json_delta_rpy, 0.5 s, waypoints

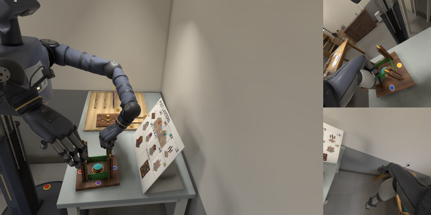R 400 -421 417, 0 0 -100, 97 -26 0, 96, tips 15 -12 123, 21 106 124, 4 106 125, -13 107 122, -28 104 102. L 435 -83 141, 2 -4 -100, 93 38 0, 0, tips 15 -37 125, 17 -51 125, 6 -44 69, -10 -41 61, -21 -40 56. Base. Camera 614 -836 817, 5 87 -50, 99 1 11

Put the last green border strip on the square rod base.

{"right": {"position": {"x": -0.5, "y": 0.0, "z": 0.3}, "rotation": {"roll": -0.3, "pitch": 0.4, "yaw": 0.7}}, "left": {"position": {"x": -0.3, "y": 0.4, "z": -64.3}, "rotation": {"roll": -0.6, "pitch": 0.0, "yaw": 0.1}, "thumb": {"thumb_x": 0.2, "thumb_y": -5.5, "thumb_z": -0.3}, "index": {"index_x": -0.6, "index_y": 2.3, "index_z": -0.9}, "middle": {"middle_x": 0.0, "middle_y": 0.0, "middle_z": 0.5}, "ring": {"ring_x": -0.1, "ring_y": 0.3, "ring_z": 0.1}, "little": {"little_x": 0.3, "little_y": 0.5, "little_z": 0.1}}, "base": {"forward": 0.2, "left": 0.0, "turn_left": 0.0}}
